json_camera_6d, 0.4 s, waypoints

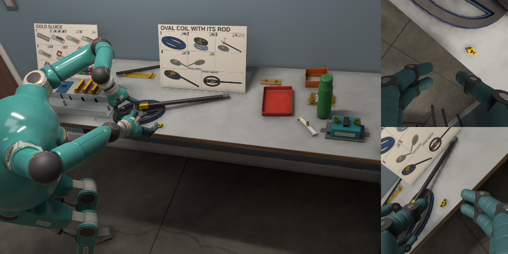R -165 -25 1604, 50 -19 85, 61 77 -19, 45, tips 0 -32 145, 12 31 147, -12 31 146. L -250 -47 1734, 45 67 59, 83 -56 0, 31, tips 0 25 145, 12 -24 146, -12 -24 146. Base. Camera 1234, -16 -71 -69
{"right": {"position": [-0.165, -0.025, 1.604], "rotation": [0.613, -0.615, -0.497, 0.614, 0.766, -0.191], "gripper": 0.045, "thumb": [0.000, -0.032, 0.145], "index": [0.012, 0.031, 0.147], "middle": [-0.012, 0.031, 0.146]}, "left": {"position": [-0.250, -0.047, 1.734], "rotation": [-0.329, -0.487, 0.809, 0.831, -0.557, 0.003], "gripper": 0.031, "thumb": [0.000, 0.025, 0.145], "index": [0.012, -0.024, 0.146], "middle": [-0.012, -0.024, 0.146]}, "base": [0.000, 0.000, 0.000]}

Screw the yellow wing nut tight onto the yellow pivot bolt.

{"right": {"position": [-0.195, -0.016, 1.626], "rotation": [0.324, -0.846, -0.424, 0.893, 0.421, -0.157], "gripper": 0.045, "thumb": [0.000, -0.032, 0.145], "index": [0.012, 0.031, 0.146], "middle": [-0.012, 0.031, 0.146]}, "left": {"position": [-0.217, -0.049, 1.750], "rotation": [-0.663, -0.240, 0.710, 0.620, -0.707, 0.340], "gripper": 0.032, "thumb": [0.000, 0.025, 0.145], "index": [0.012, -0.024, 0.146], "middle": [-0.012, -0.024, 0.146]}, "base": [0.000, 0.000, 0.000]}
